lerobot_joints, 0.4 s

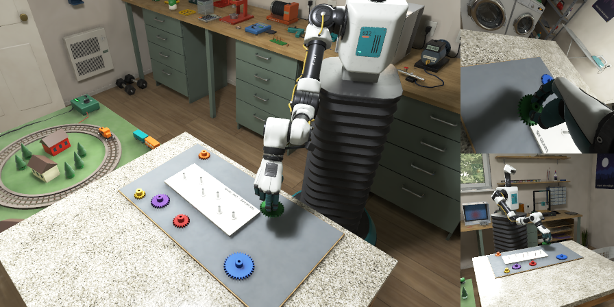R joints 42 3 68 3 -73 -1, 657 -255 94, 1 0 -100, 100 0 1, 15, tips 15 31 124, 23 61 125, 6 61 125, -10 41 58, -21 41 52. Torso joints 426. Base. Camera 1391 -194 869, -76 -20 -62, -24 97 -2
{"j1.pos": 42.4, "j2.pos": 3.1, "j3.pos": 68.0, "j4.pos": 3.2, "j5.pos": -72.7, "j6.pos": -1.1, "grip.pos": 15, "thumb_x.pos": 15.3, "thumb_y.pos": 31.3, "thumb_z.pos": 123.9, "index_x.pos": 23.4, "index_y.pos": 60.9, "index_z.pos": 125.1, "middle_x.pos": 6.4, "middle_y.pos": 61.1, "middle_z.pos": 124.7, "ring_x.pos": -9.6, "ring_y.pos": 40.9, "ring_z.pos": 57.6, "little_x.pos": -21.5, "little_y.pos": 41.4, "little_z.pos": 51.8, "t1.pos": 426.4, "forward.pos": 0.0, "left.pos": 0.0, "turn_left.pos": 0.0}

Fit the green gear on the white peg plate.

{"j1.pos": 38.7, "j2.pos": 12.4, "j3.pos": 71.6, "j4.pos": 4.0, "j5.pos": -73.5, "j6.pos": 9.5, "grip.pos": 0, "thumb_x.pos": 16.2, "thumb_y.pos": 43.9, "thumb_z.pos": 120.4, "index_x.pos": 22.4, "index_y.pos": 54.3, "index_z.pos": 122.2, "middle_x.pos": 6.1, "middle_y.pos": 54.4, "middle_z.pos": 121.9, "ring_x.pos": -10.4, "ring_y.pos": 41.5, "ring_z.pos": 56.9, "little_x.pos": -21.1, "little_y.pos": 41.1, "little_z.pos": 51.9, "t1.pos": 426.4, "forward.pos": 0.0, "left.pos": 0.1, "turn_left.pos": 0.0}
